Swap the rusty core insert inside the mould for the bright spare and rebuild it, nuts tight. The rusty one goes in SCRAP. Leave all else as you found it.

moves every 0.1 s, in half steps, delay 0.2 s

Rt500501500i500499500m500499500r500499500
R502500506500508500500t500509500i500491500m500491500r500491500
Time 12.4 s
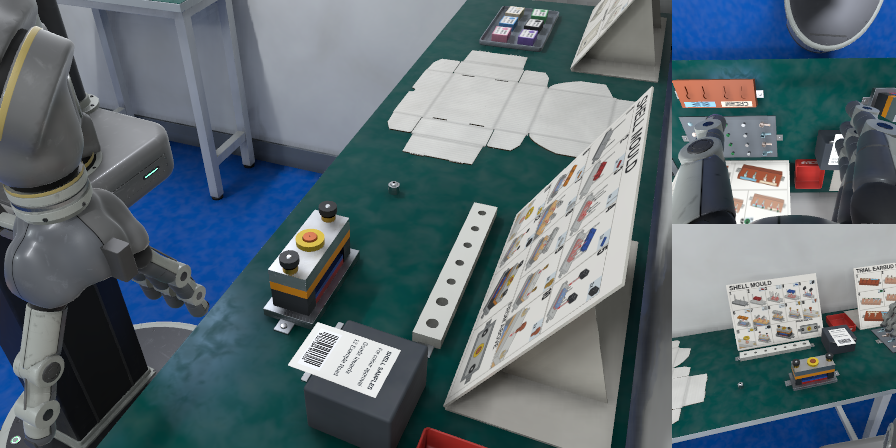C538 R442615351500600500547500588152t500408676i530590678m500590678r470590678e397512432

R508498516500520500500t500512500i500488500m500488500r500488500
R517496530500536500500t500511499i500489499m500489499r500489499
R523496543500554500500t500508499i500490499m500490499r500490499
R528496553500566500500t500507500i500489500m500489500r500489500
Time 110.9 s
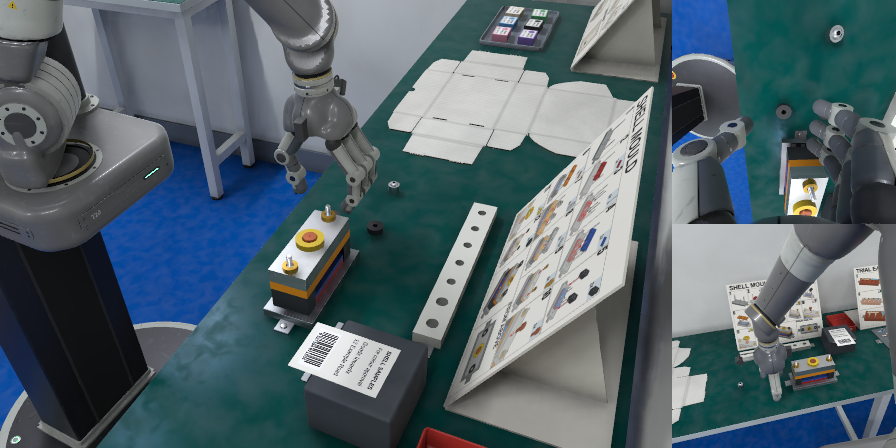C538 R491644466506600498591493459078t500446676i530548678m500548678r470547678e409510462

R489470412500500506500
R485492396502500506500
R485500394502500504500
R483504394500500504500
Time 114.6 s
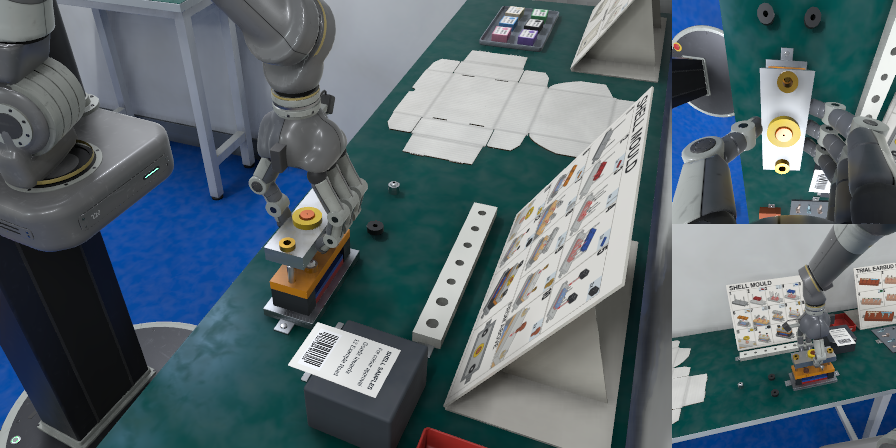C538 R485634427500600500591500459052t500462675i530537678m500537678r470537678e407510455

hold
R500496500
hold
R492496486
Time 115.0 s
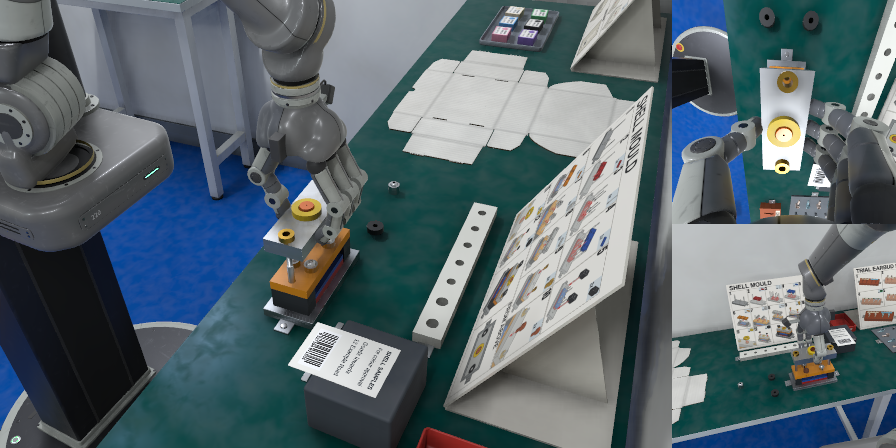C538 R485632427500600500591500459052t500462675i530537678m500537678r470537678e406510455

R477496465
R462496441
R452494425
R450494421
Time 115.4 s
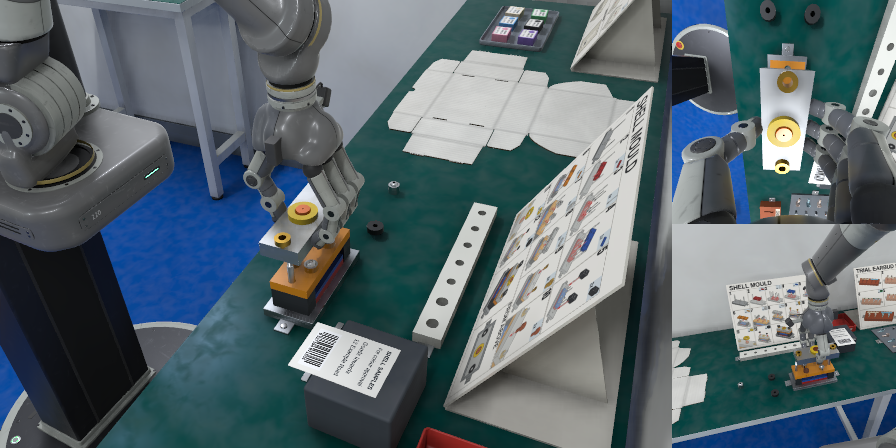C538 R481632422500600500591500459052t500462675i530537678m500537678r470537678e404509454

R448494420
R447496418
R447496418
R448502422
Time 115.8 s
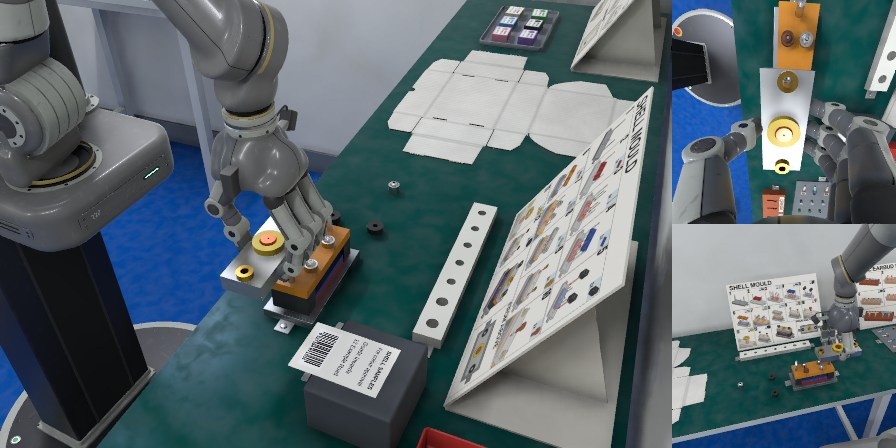C538 R470632404500600501591500459052t500462675i530537678m500537678r470537678e402509451

R452512425
R462534441
R479562467
R494580490
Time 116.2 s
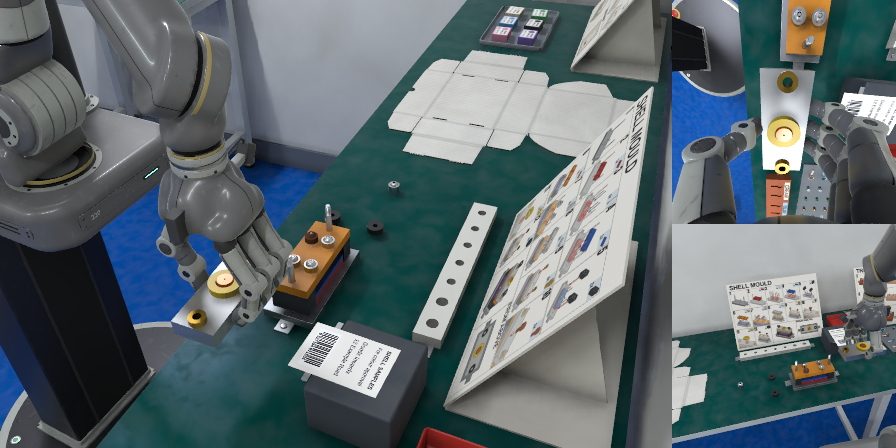C538 R459634387500600501591500459052t500462675i530537678m500537678r470537678e404510446

R500584500
R500574500
R498558502
R500540504
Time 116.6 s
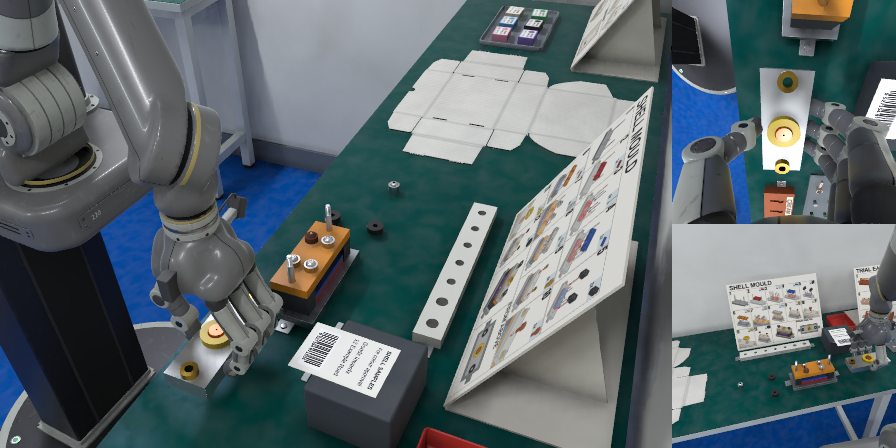C538 R457652384500600501591501459052t500462675i530537678m500537678r470537678e415515439

R502522502e520508495
R500514502t500515496i500491498m500491498r500491498
R500508502t500501500i500499500m500499500r500499500
Rt500499500i500502500m500502500r500502500
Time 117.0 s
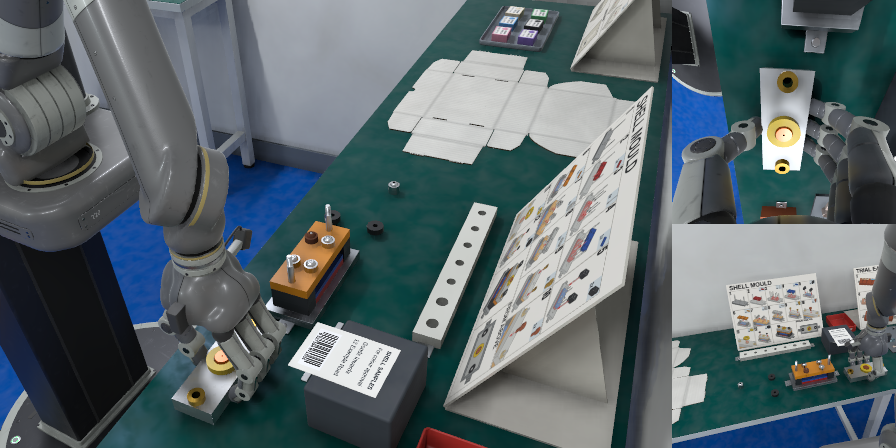C538 R457661384500600500591500459052t500462675i530537678m500537678r470537678e420517437

Rt500498500i500503500m500503500r500503500
Rt500497500i500504500m500504500r500504500
Rt500493500i500507500m500509500r500508500
Rt500492500i500507500m500507500
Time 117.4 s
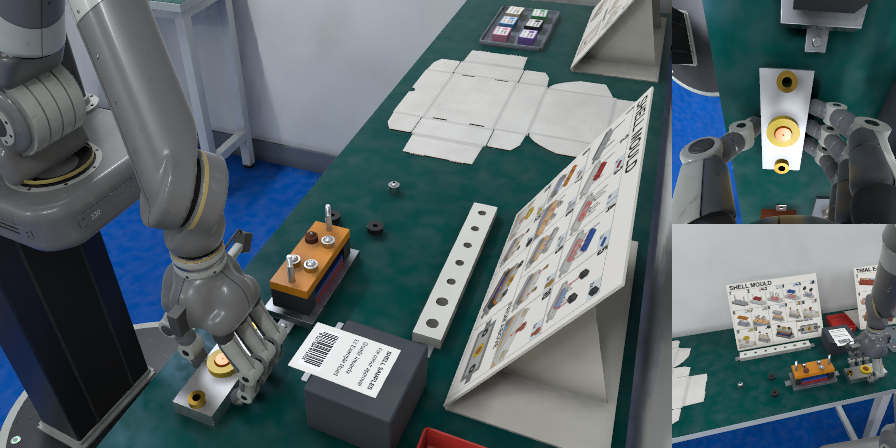C538 R457662384500600500591500459058t500458675i530540678m500539678r470539678e420517437

Rt500495500
Rm500502500
hold
hold
R500502500
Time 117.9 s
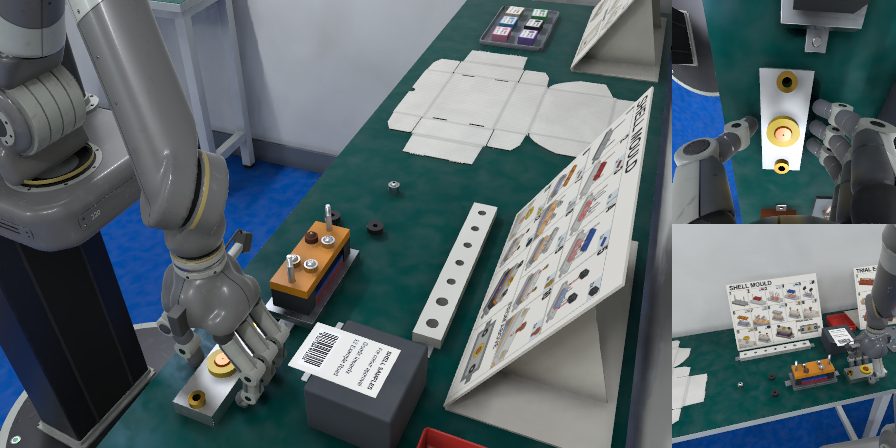C538 R457662384500600500591500459071t500452675i530546678m500546678r470546678e420517437

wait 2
R500476500t500493500i500507500m500508500r500508500
R500448500m500509500r500510500
R500416500i500505500m500506500r500506500
R502398502m500501500
R513392518r500499500
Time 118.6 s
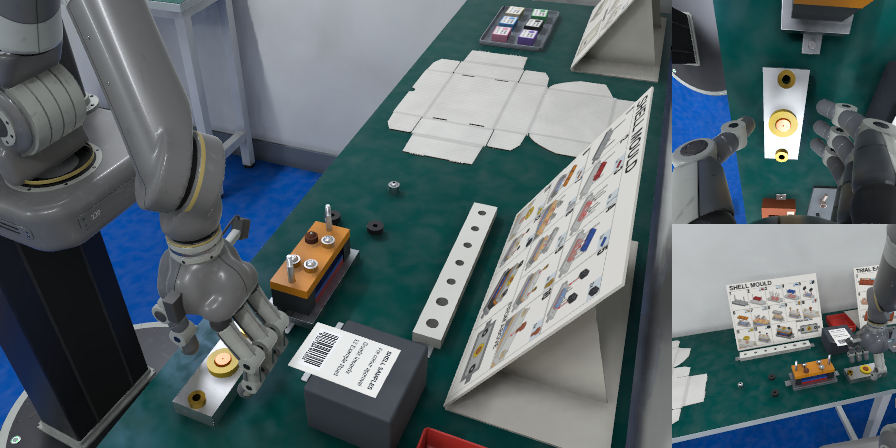C538 R457654384500600500591500459083t500447675i530552678m500553678r470553678e417515439

R525404537
R544434561
R559466582
R569484592
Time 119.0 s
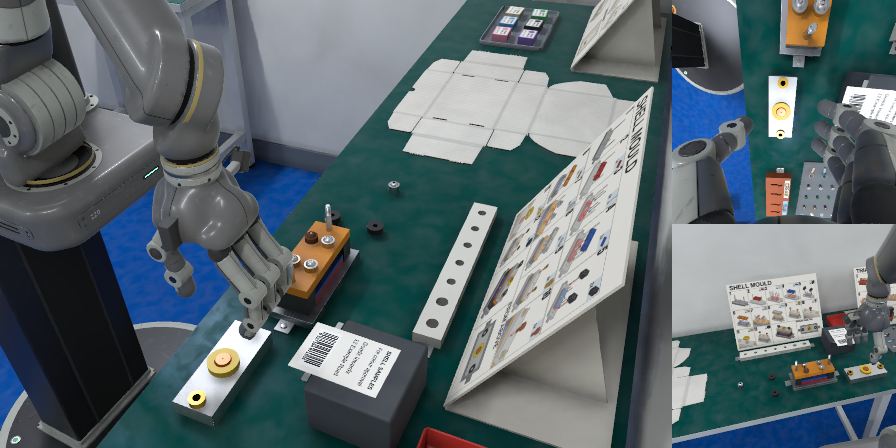C538 R463631392501600500591499459084t500445675i530552678m500553678r470553678e401509449

R567490592
R556494578
R540496559
R523498533
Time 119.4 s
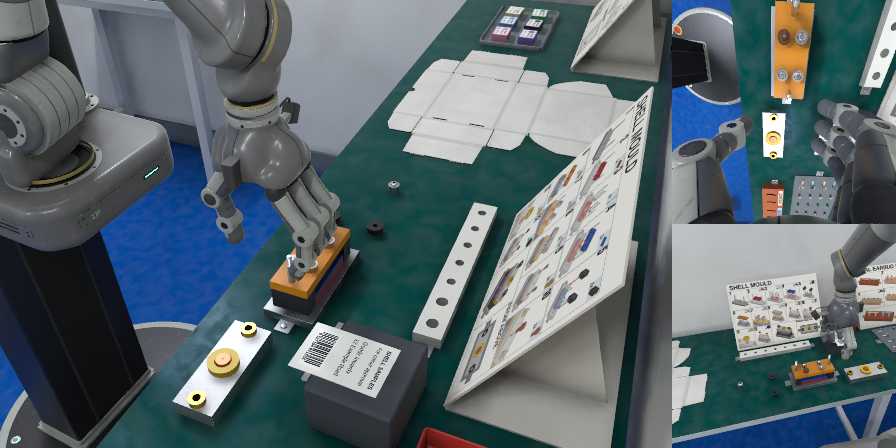C538 R477628411500600500591500459084t500445675i530552678m500553678r470553678e402509453

hold
hold
hold
hold
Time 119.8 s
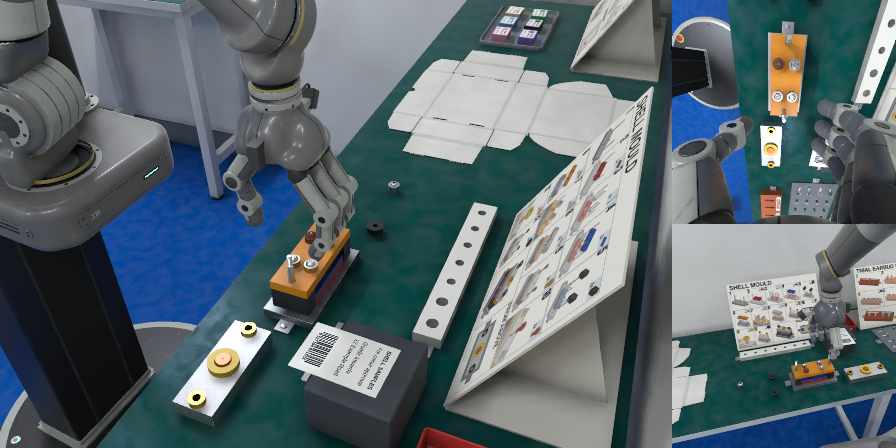C538 R480628415500600500591500459084t500445675i530552678m500553678r470553678e403509453

Ri500501500r500501500
Rt500494502i500510501m500505501r500510501
Rt500481504i500531499m500517503r500531499
Rt500473503i500557488m500529502r500551492
Rt500471499i500552485m500530498r500549486
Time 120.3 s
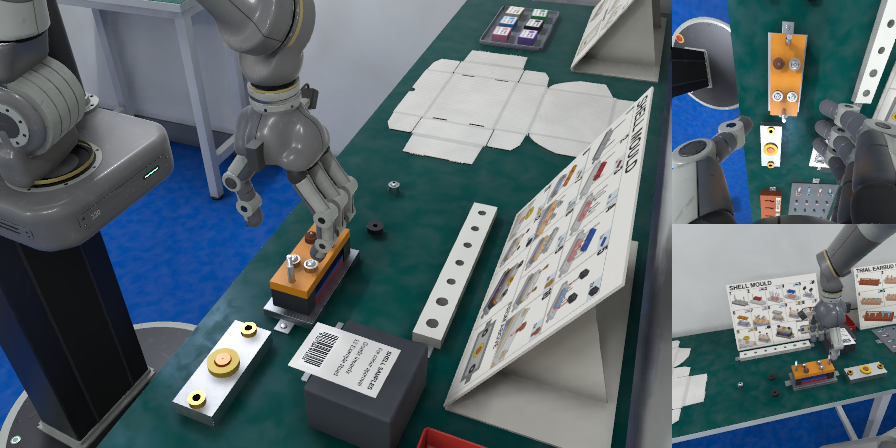C538 R480628415500600500591500459098t500438677i530565679m500560680r470565679e403509453

Ri500535483m500520497r500536483
Rt500487497i500516489r500520487
Ri500505495r500512490
Ri500505496
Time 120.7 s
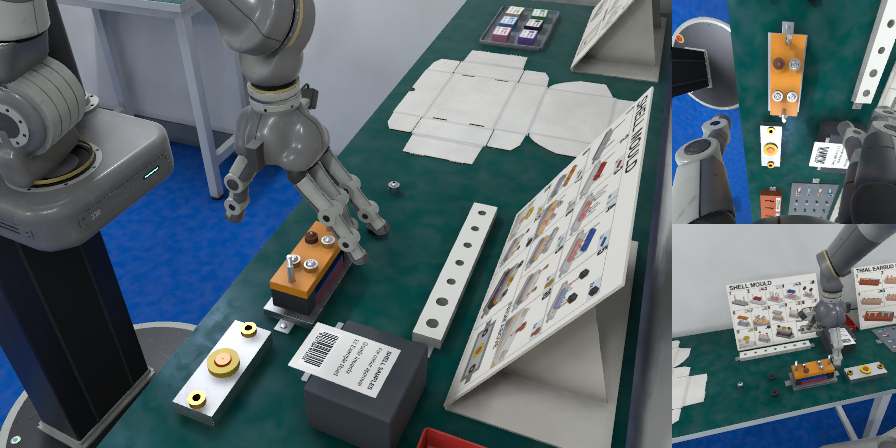C538 R480628415500600500591500459152t500411677i530617664m500590678r470618662e403509453

Rt500503499i500507494m500496500
R500500502500506500500t500512500m500488500
R500502506500510500500m500488500
R502502510500516500500t500510499m500489499
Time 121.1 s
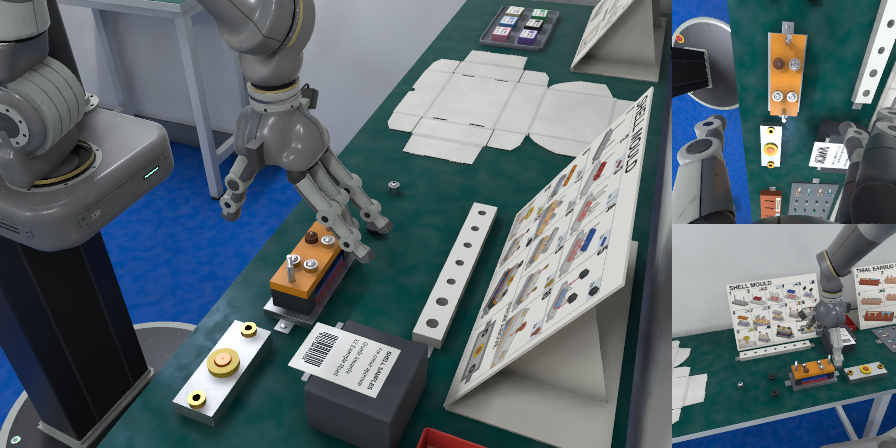C538 R480628416500600500590500457149t500413676i530623658m500585679r470619662e403509453

R504502512498524500500t500508500m500489500
R504504516498530498500t500507500m500489500
R503504518500534498500t500506500m500488500
R503504520500536500500t500507500m500488500
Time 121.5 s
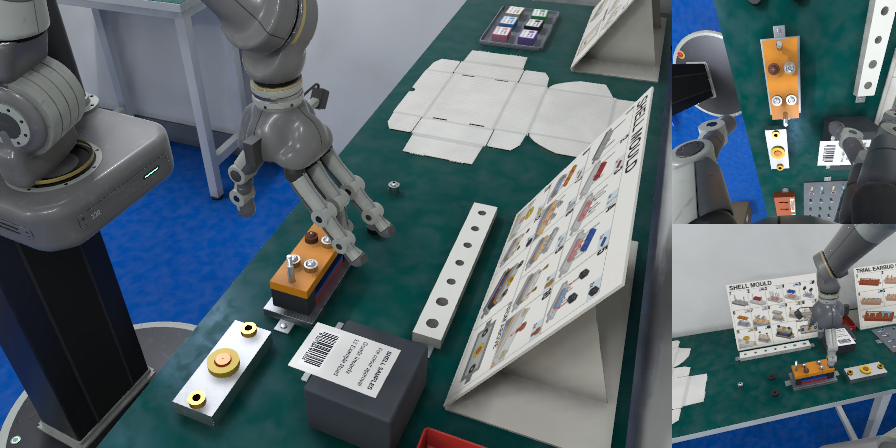C538 R480629418501600499582499442122t500424676i530625657m500570678r470619662e403509454

R505504520500538500500t500507500m500488500
R507504522500538498500t500508499m500488500
R505504522498538498500t500509499m500488500
R505504520498538500500t500509500m500488495
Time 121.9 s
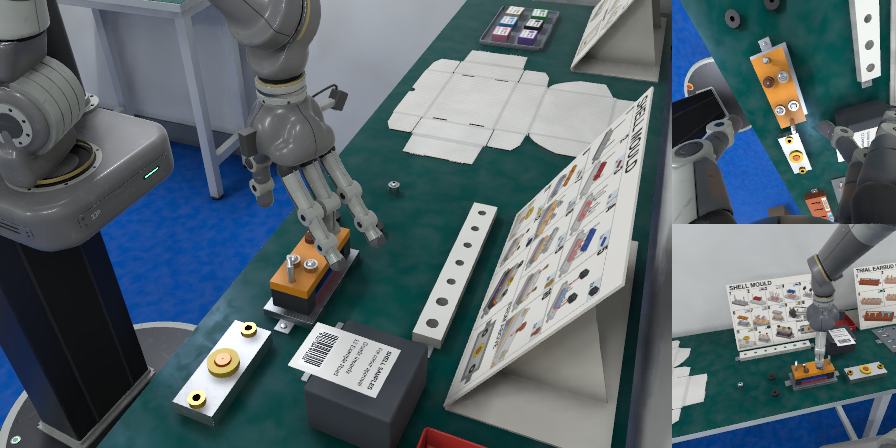C538 R481630423501600499561499421100t500432676i530625657m500555678r470619662e403509455

R507504520500538500500t500509500m500488489
R507504520500538498500t500510500m500487483
R505504520498538498500t500510500m500489487
R505504522498538500500t500510499m500490493
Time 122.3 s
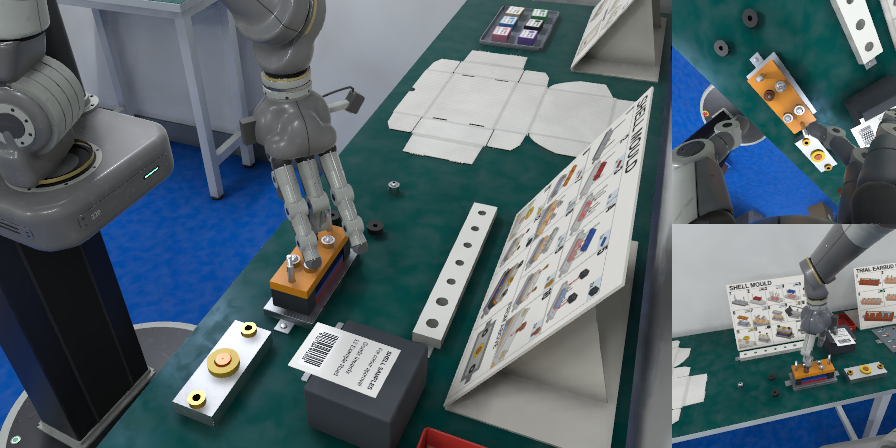C538 R483631427501600498535498406072t500442676i530625657m500538667r470619662e403509456

R505506522500538500500t500511492m500491498
R505506520500536500500t500512488m500495500
R503506520500536500500t500512484m500496500
R504508516498530500500t500512488
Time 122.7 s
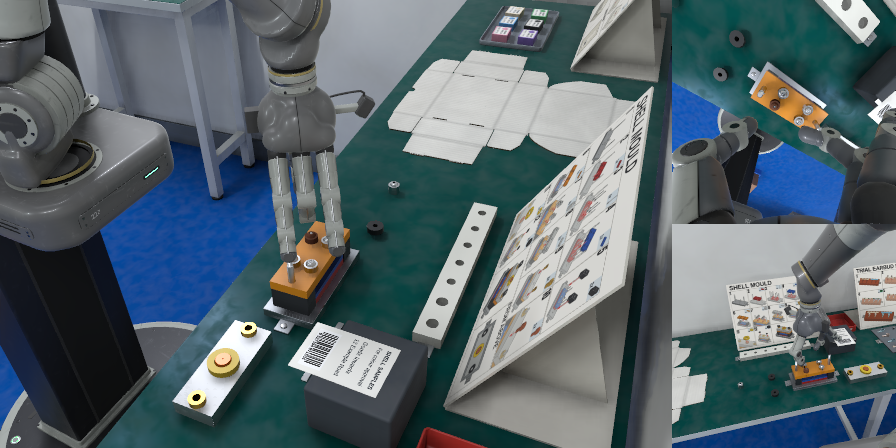C538 R484632432500600497507497400047t500456670i530625657m500527660r470619662e404509457

R504512512498522500500t500509493
R502516508500514500500t500507498
R500518504500506500500t500505500
R500520500t500493504m500499500
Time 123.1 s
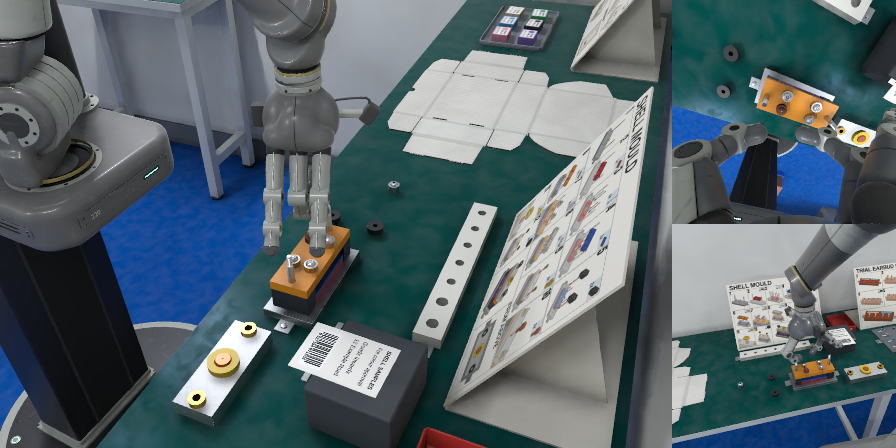C538 R484634435499600496488496401032t500469657i530625657m500525660r470619662e406509458

R500520500t500503501r500505496
R500520500
R500518500
R500514500t500503499r500504496
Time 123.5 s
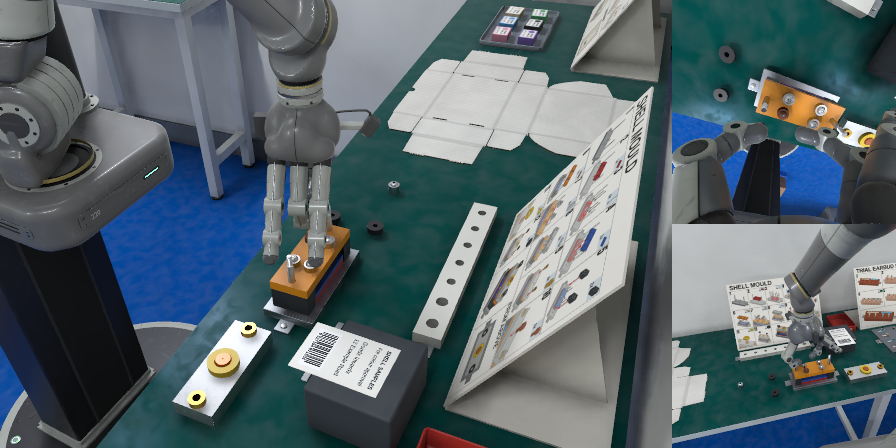C538 R484639435499600496487496401030t500470659i530625657m500524660r470621660e409510458

R500512500m500501500
hold
R498502500r500504496
hold
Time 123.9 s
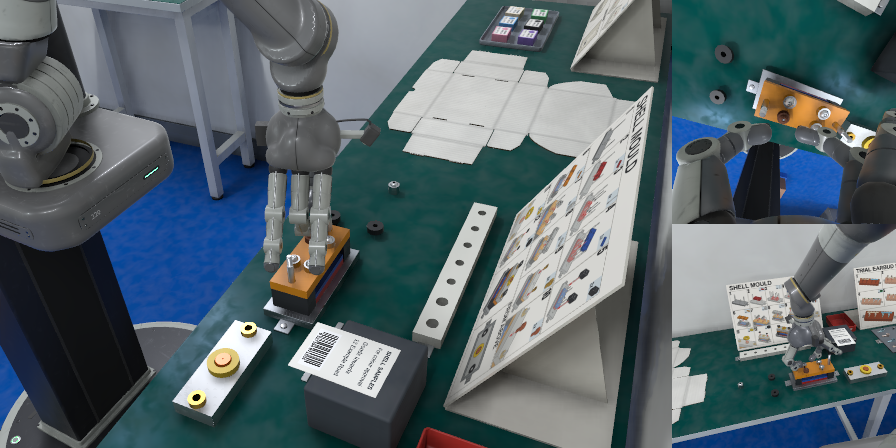C538 R485642435499600496488496401028t500473658i530625657m500524660r470622660e411511457

hold
R500516498
R500532498
R500532498
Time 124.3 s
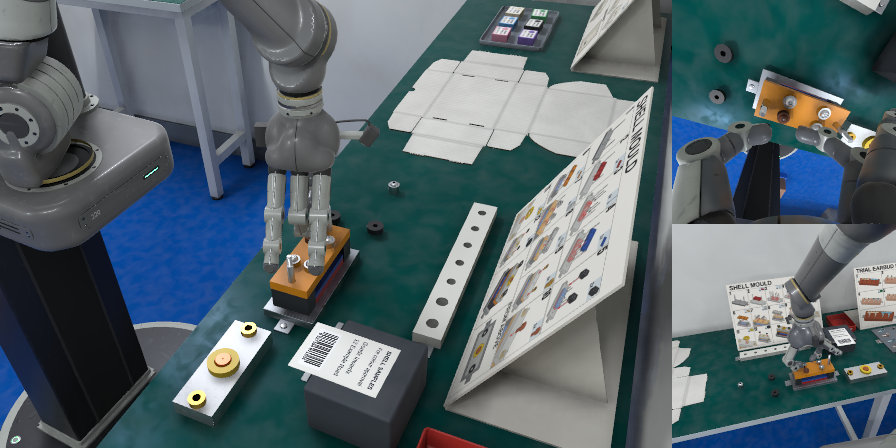C538 R484643435499600496488496401028t500473658i530625657m500525660r470622660e411511457

R500524498
R500518500
R500514500t500504500m500496500r500503497
R500508500t500505500m500495500
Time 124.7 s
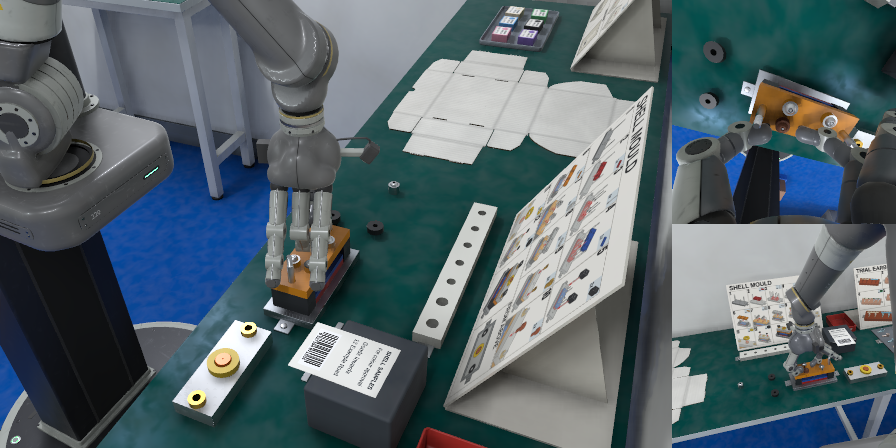C538 R484649434499600496488496401028t500473658i530625657m500525660r470622660e416512457

R500504500m500495500
Rt500504500m500495500
Rm500495500
Rt500503500
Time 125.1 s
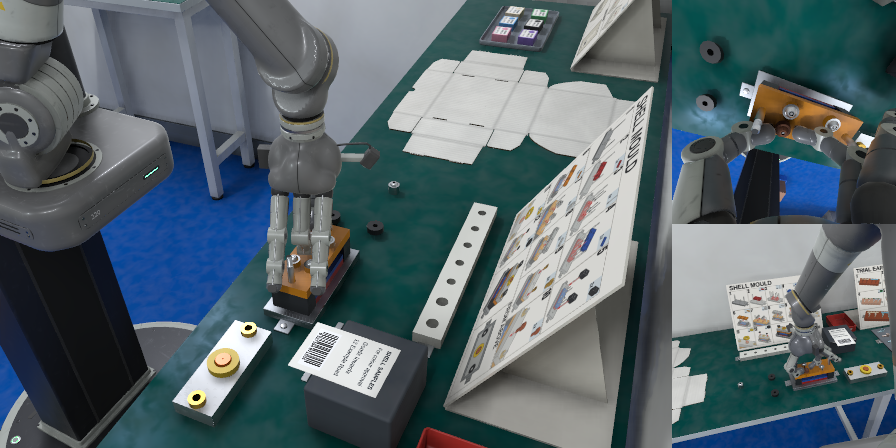C538 R484650434499600496488496401018t500478658i530625657m500519660r470621660e417513457

Rt500504500
Rt500500499i500499500m500498499r500503497
Rt500501498i500497503m500495497r500501499
Ri500495504r500499501
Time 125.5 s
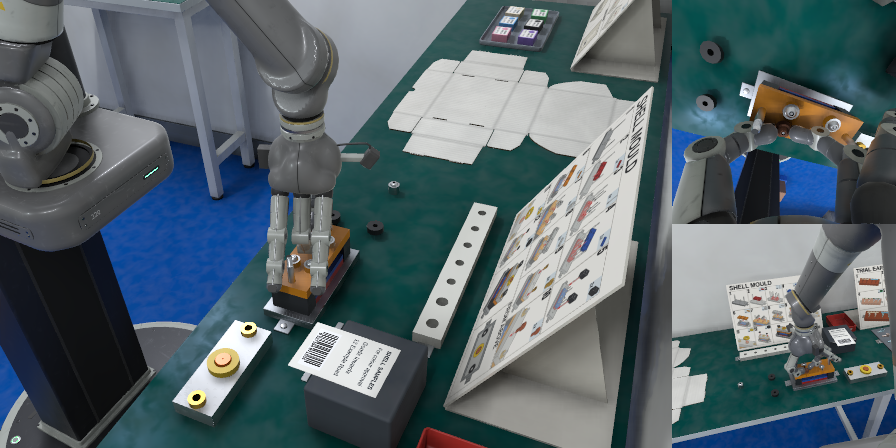C538 R484650435499600496488496401013t500480659i530624657m500517660r470621661e416512457

Rt500503498i500493506m500495498r500499501
Rt500503499i500495504m500496499r500499501
R500498500r500498501
R500490500i500502498
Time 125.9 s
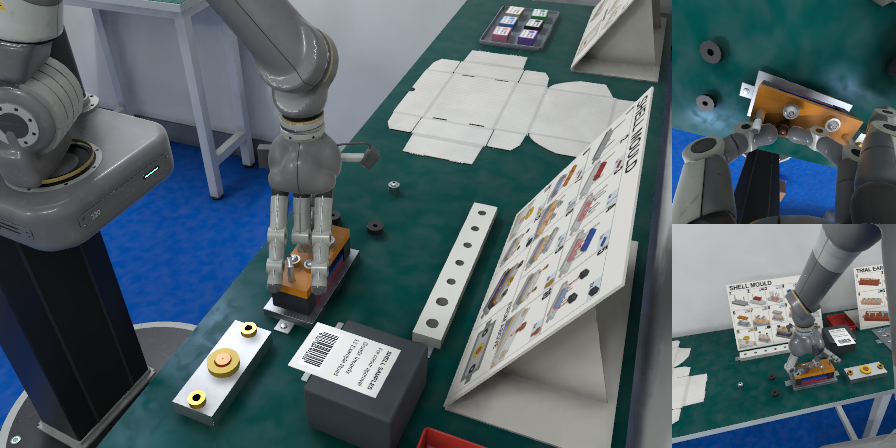C538 R484650434499600496488496401012t500480657i530615665m500515659r470619662e416512457

R500484500m500495498
R500482500t500504499i500502498m500494498r500494504
R500480500t500504498i500502498r500492505
R500480500t500505498i500502499m500493497r500492505
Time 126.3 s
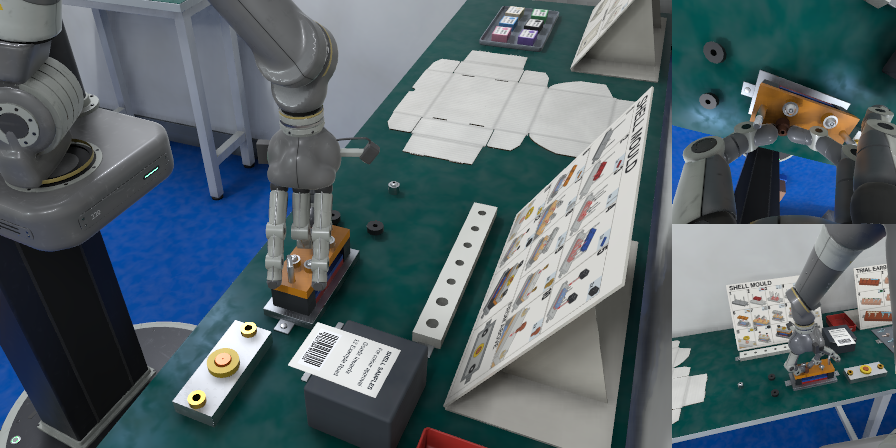C538 R484647435499600496488496401011t500480658i530612668m500514660r470615664e414512457

R500472500i500501499m500492496r500492505
R500460500i500500499m500493497r500492505
R500452500t500504498i500498501m500495497r500492504
R500452500t500503498i500495503m500496498
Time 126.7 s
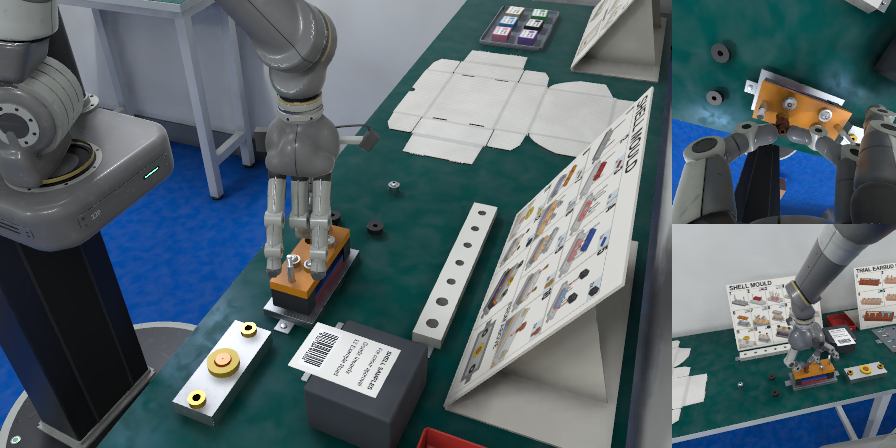C538 R484641435500600496488496401011t500480658i530610668m500514660r470605671e410510457

R502464498t500502499i500495503r500501500
R500482498i500499501m500497499r500507497
R500496500i500503498m500498499r500509495
Ri500506496r500509495
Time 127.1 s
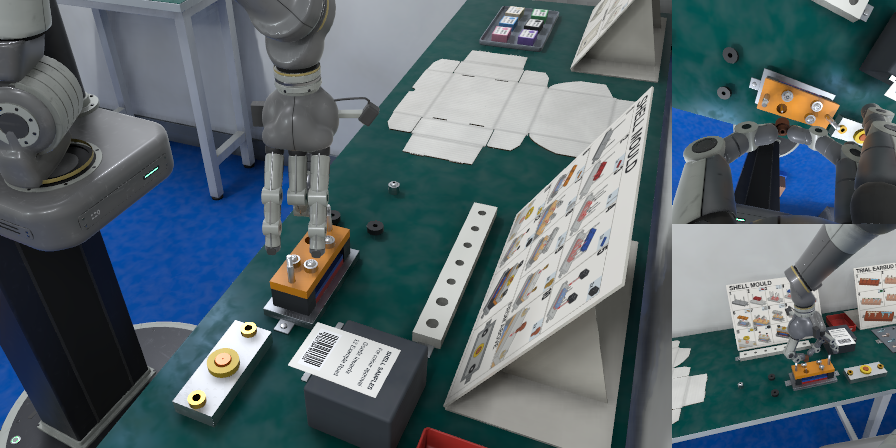C538 R484633434500600496488496401011t500480658i530606671m500514660r470604672e405509457

Rt500501499i500507495r500508495
R500500488500494500500i500507495r500506495
R501500462500480500500i500506496r500505496
R504500432500464500500i500505496r500505496
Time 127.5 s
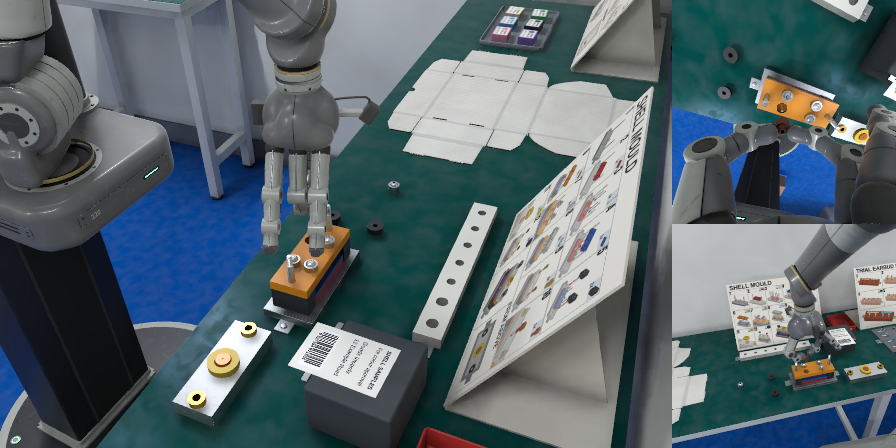C538 R484633434499600496489496401011t500480658i530614666m500514660r470613666e405509457

R507498408500448500500
R507498396500442500500r500501499
R505500392500440500500i500499500
R505500392500438500500i500499501r500499501
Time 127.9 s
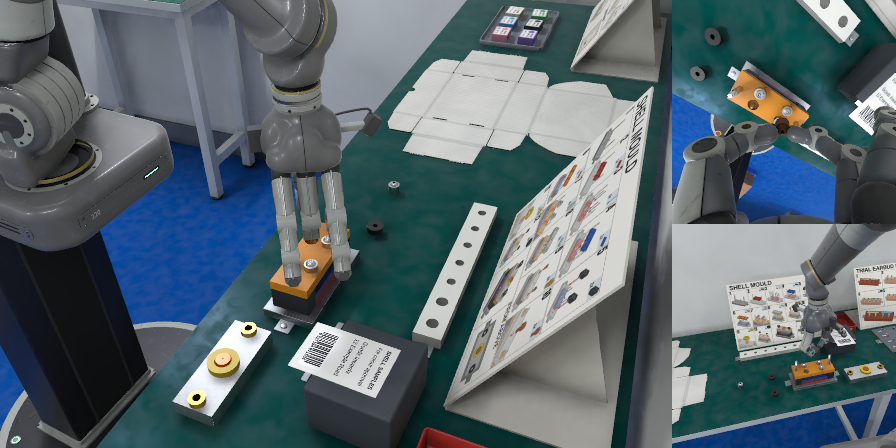C538 R486633415501600496525496403011t500480658i530618662m500514660r470618663e410511453

R507498390500436498500i500499501
R507498388498436498500i500499501
R507498386498436498500r500499501
R507498388498436498500
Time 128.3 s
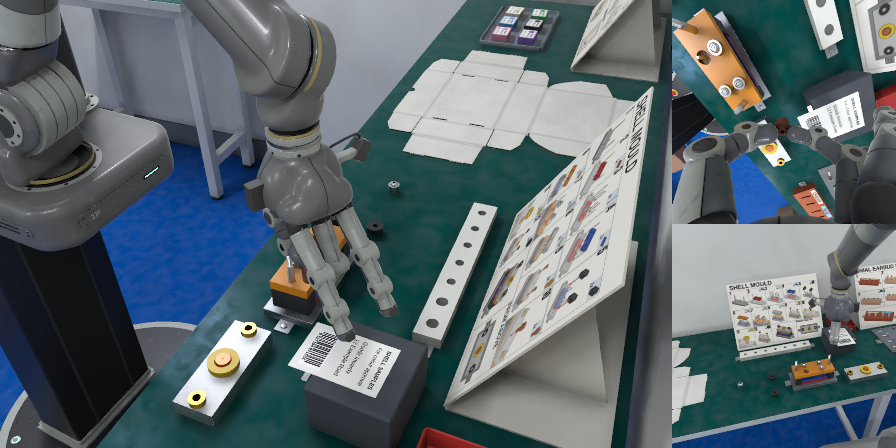C538 R487633390503600497568496426011t500480658i530617663m500514660r470617663e417514444

R511500388498436498500e534530443
R519500391498440498500
R537504399498446498500
R553506412498454498500
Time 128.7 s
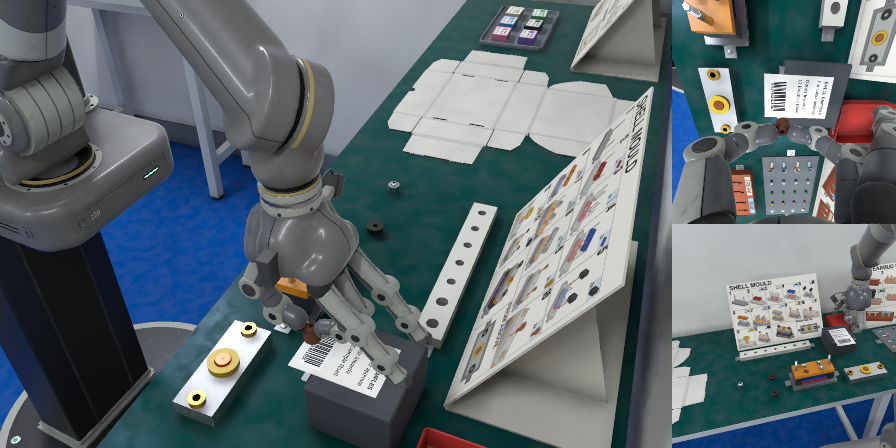C538 R490633366505600499594495466011t500480658i530617664m500514660r470617664e424521431

R570510430498466498500
R582510445498476500500
R589512455500482498500
R589518461500486498500
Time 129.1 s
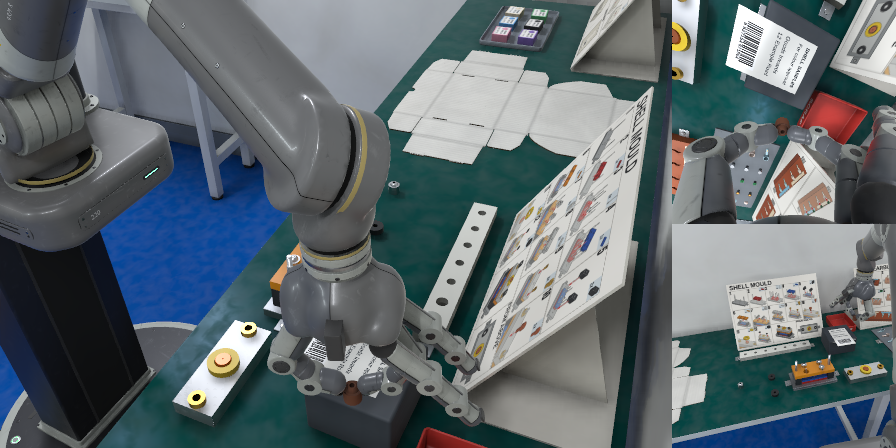C538 R504634349505600500600495494011t500480658i530617664m500514660r470617664e436534417

R581528466498490498500
R571536474498494498500
R555542480498496498500
R538538485
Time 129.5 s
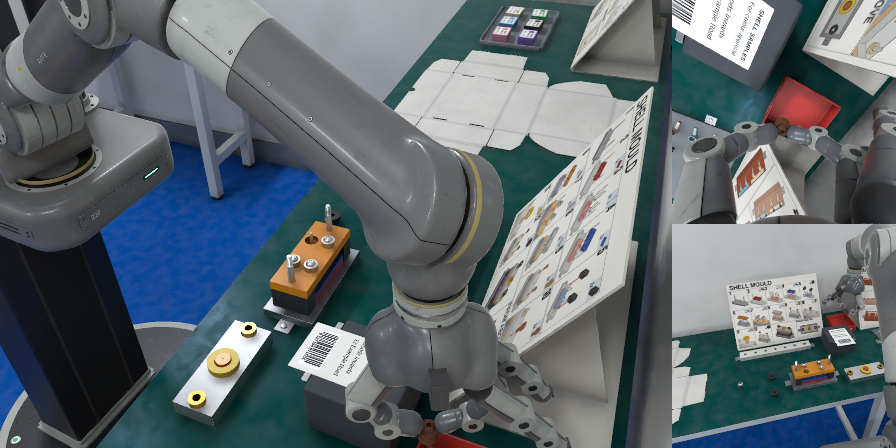C538 R522640341505600501600495502011t500480658i530617664m500514660r470617664e447553407

R518520493
hold
hold
R502500500
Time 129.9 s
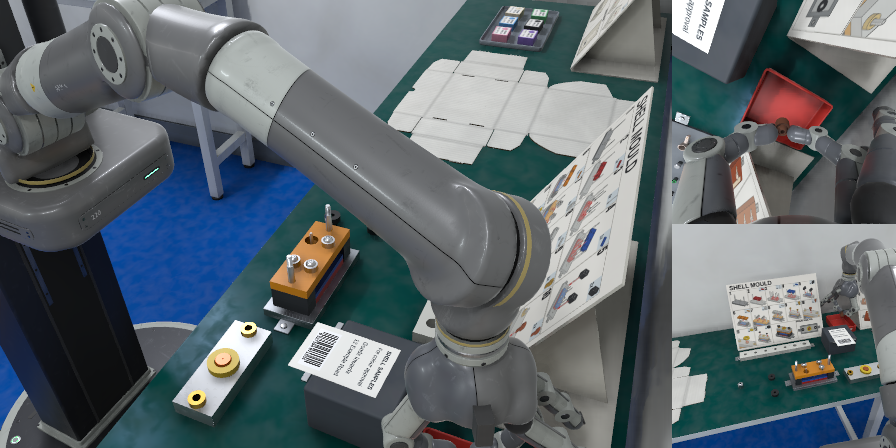C538 R527645339505600501600495503011t500480658i530617664m500514660r470617664e451560405

hold
hold
R506522498
R514548494500502500500
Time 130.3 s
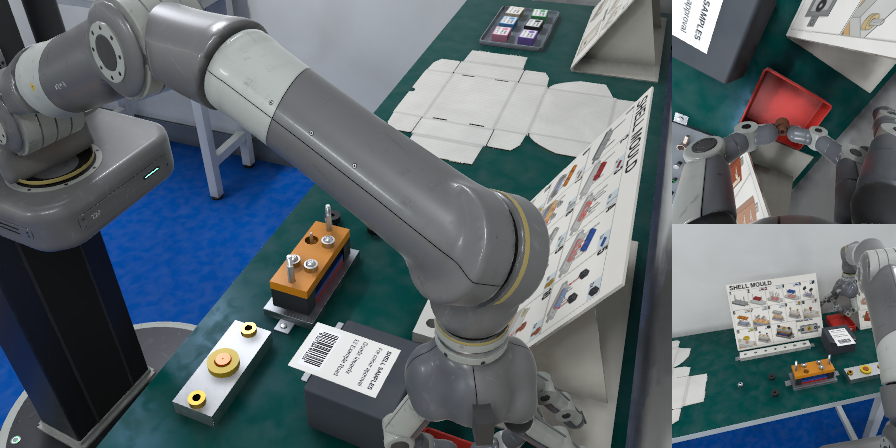C538 R527646339506600500600494503011t500480658i530617664m500514660r470617664e451560405

R514566494500502500500
R508564496
R502546498
R500528500t500501500
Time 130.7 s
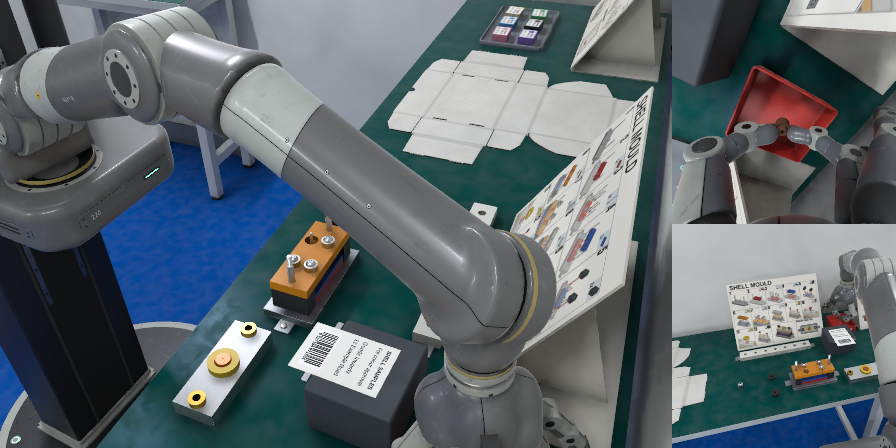C538 R529658338506600500600494502011t500480658i530617664m500514660r470617664e454568403

R500514500m500499500
Rt500499500m500501500
R500502500t500497500m500502500
Rt500496500m500504500
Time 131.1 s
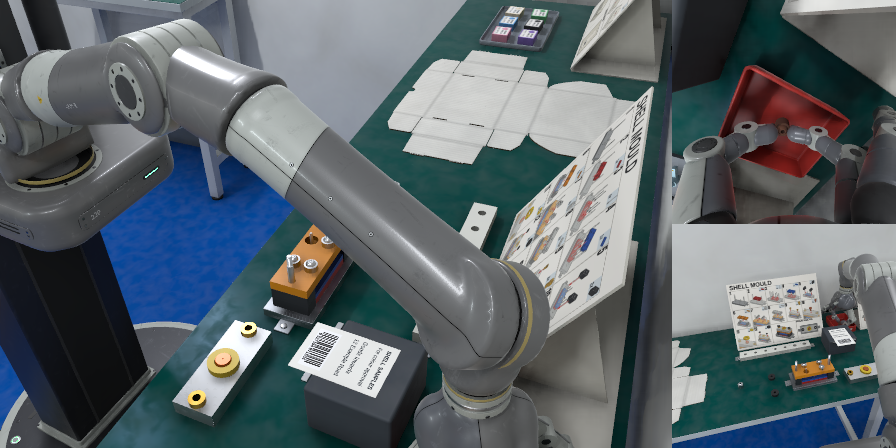C538 R529662338506600500600494502011t500480658i530617664m500515660r470617664e454570402

Rt500495500m500505500
Rt500496500i500504497m500508500r500504497
Ri500506495m500506500r500506495
Ri500506495r500506495
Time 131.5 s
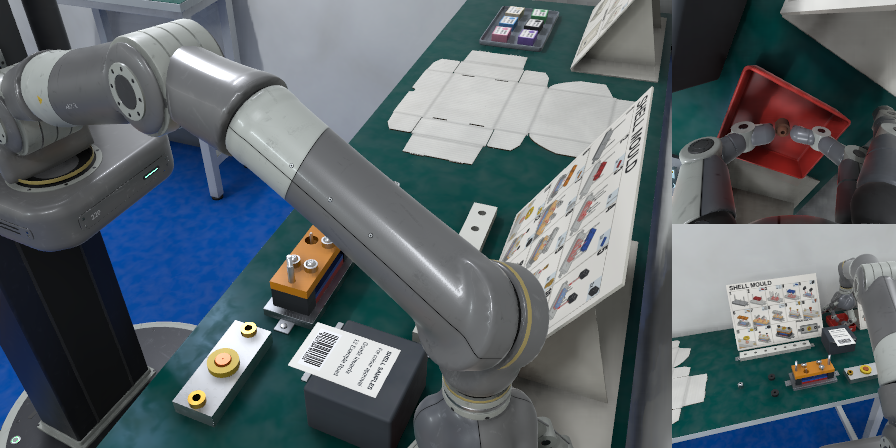C538 R529662338506600500600494502021t500475658i530617663m500520660r470618663e454569402

R500496500i500504496m500501500
R500480500i500503498r500503497
R500456500r500502498
R500428500500502500500i500501499r500502498
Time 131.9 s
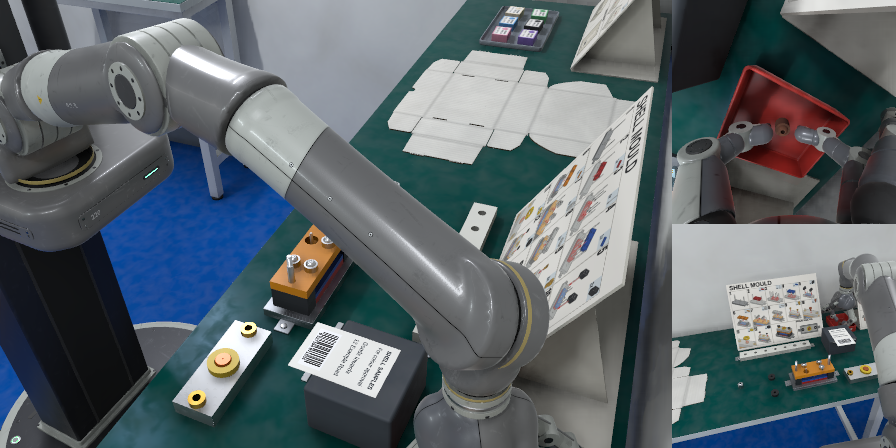C538 R529661338506600500600494502026t500474658i530624658m500524660r470623659e454569402

R494412502r500504496
R468420515500504500500
R439440526500506502500
R421456534500506502500
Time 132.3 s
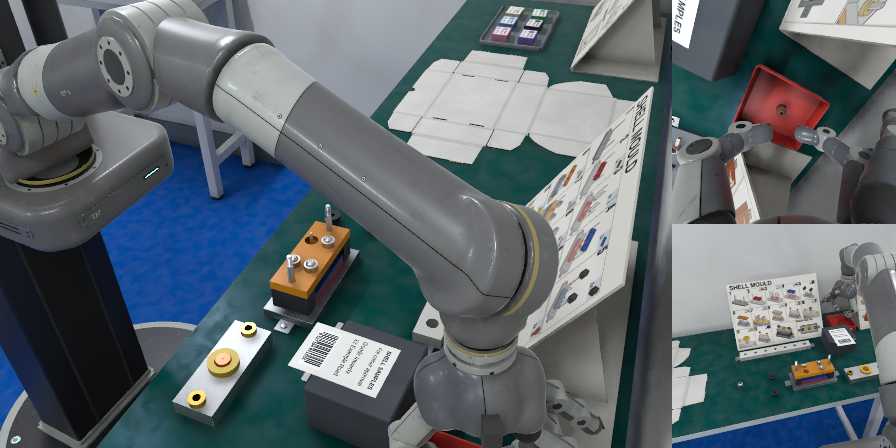C538 R527644339506600500600494501026t500474658i530624657m500524660r470622659e450558406

R413472537502506502500
R407478541502508502500
R405476545500508502500m500501500
R416478563502510502500t500498500m500502500
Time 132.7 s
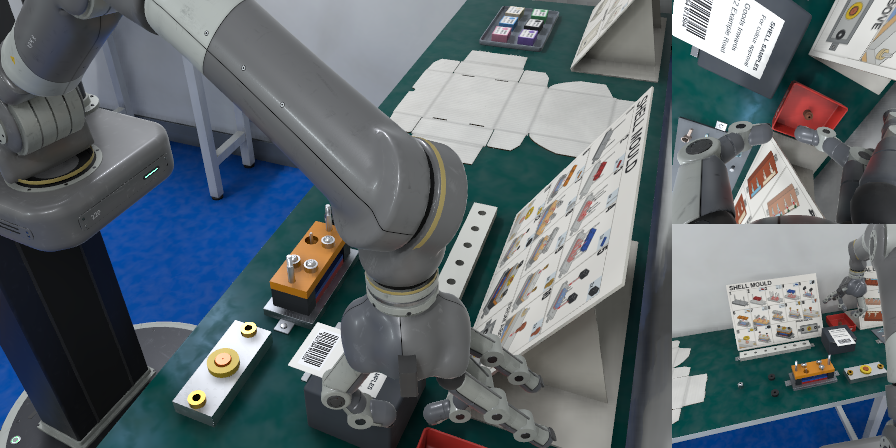C538 R508637347506600499600494495026t500474658i530624657m500524660r470622659e437537415

R436482582502516502500
R467488597502522502500
R497494606502526504500
R515498610500528504500
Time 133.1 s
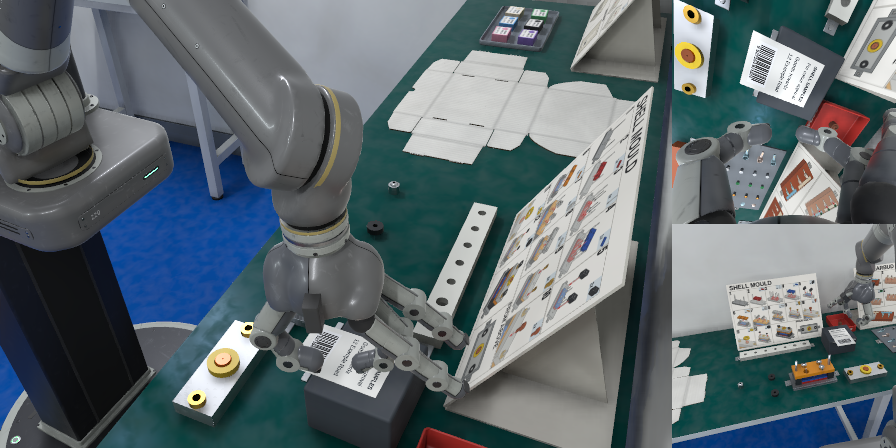C538 R495633362507600499599493486029t500473658i530624657m500525661r470622659e427525424

R521500609500528502500
R521498609502528502500
R523500609502528502500
R525500609502528502500
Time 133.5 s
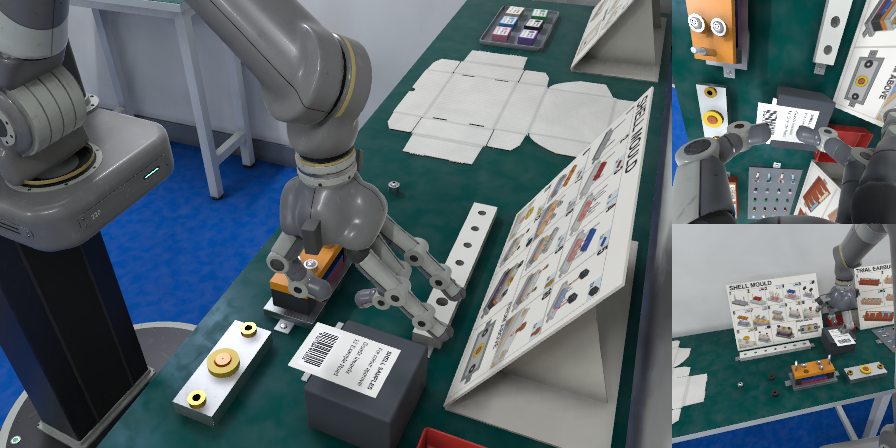C538 R498632389505600498592494462030t500472658i530624657m500525661r470622659e423517440

R523500609500528500500
R523500609500528500500
R523500609502528500500
R523498607502528500500
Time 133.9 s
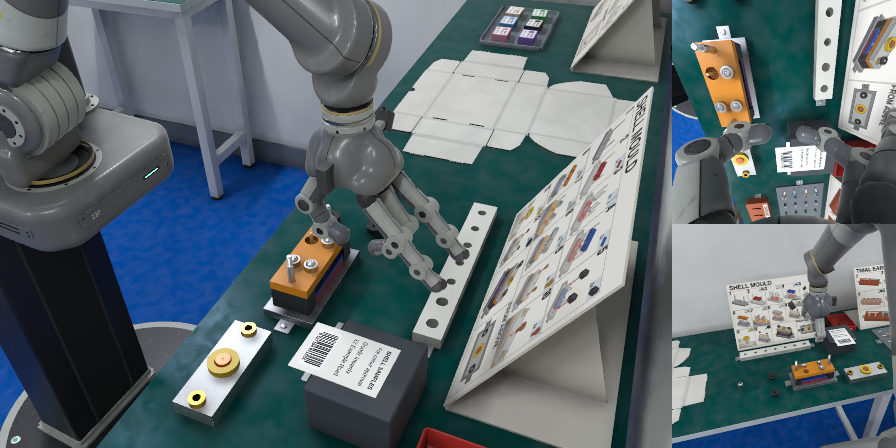C538 R503632413504600497582495443030t500472658i530624657m500525661r470622659e421515449

R521498607502526500500
R521500609502526500500
R523500607500528502500
R523500607500528502500e515506540
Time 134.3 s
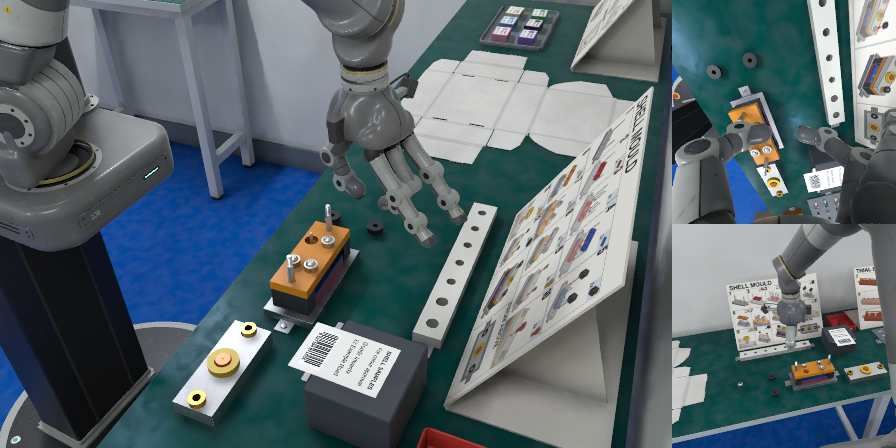C538 R509632437503600497568495427030t500472658i530624657m500525661r470622659e422515457

R523500607502528500500e515508540
R523500609502528498500
R523500607500528500500
R521504607500526500500
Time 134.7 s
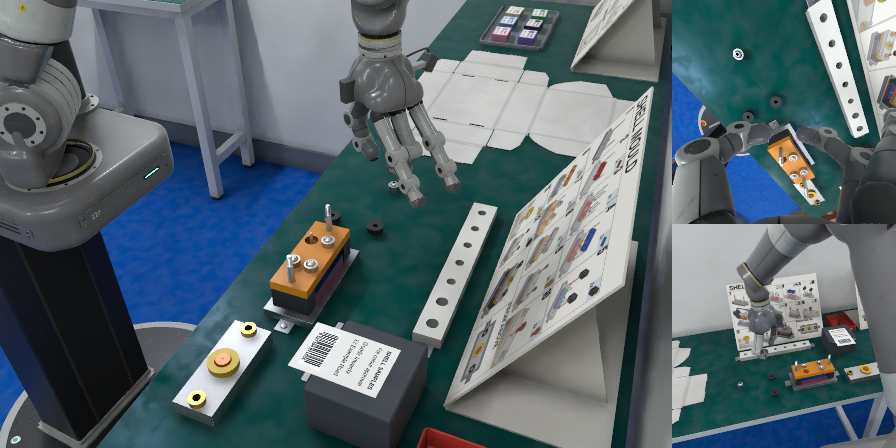C538 R514632461502600496550495413030t500472658i530624657m500525661r470622659e425516465

R523514605502526500500
R516542582502522500500
R509578548502512500500
R505588522502504498500
